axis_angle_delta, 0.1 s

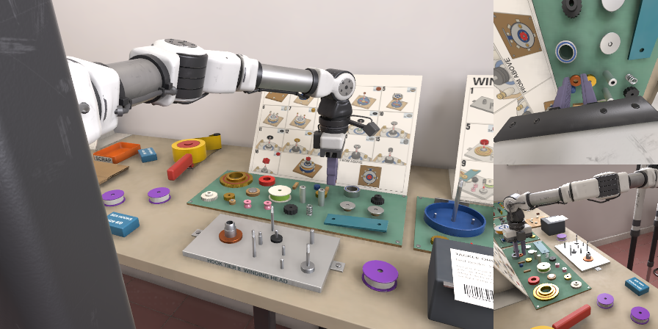R 848 -264 44, 0 0 -100, -100 10 0, 19. Base. Camera 44 -266 411, 89 24 -38, 24 -97 -5

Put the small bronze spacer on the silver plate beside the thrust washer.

position: -3.7 2.0 2.4; rotation: 0.00 0.00 1.00 1.0; gripper: 0.0
base: 0.0 0.0 0.0
